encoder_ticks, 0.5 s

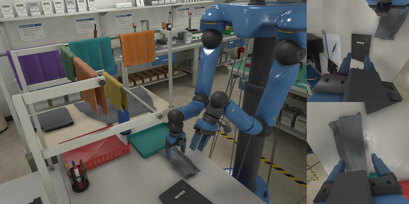R joints -23 13 94 0 -107 -64, 480 -48 67, 0 0 -100, 100 -5 0, 82. L joints -15 6 129 -6 -106 -81, 503 124 226, 49 -3 -87, -87 4 -49, 40. Torso joints 675. Base. Camera 1057 674 834, -48 -76 -45, -83 56 -5
1788,2199,3112,2046,831,1318,82,1877,2116,3517,1984,839,1128,40,675,0,0,2048

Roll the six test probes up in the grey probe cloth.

1786,2204,3101,2048,835,1320,82,1879,2123,3515,1984,838,1127,41,675,0,0,2048
